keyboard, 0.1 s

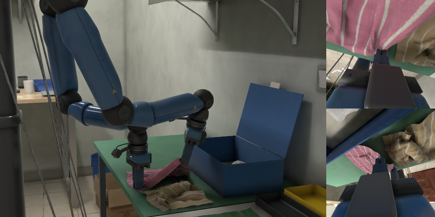R 81 437 1405, -25 97 7, -3 7 -100, 2. L -86 520 1363, 0 100 0, 48 0 -88, 4. Base. Camera 1334, 0 18 98, 100 0 0

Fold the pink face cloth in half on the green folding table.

R> x2 L> x4
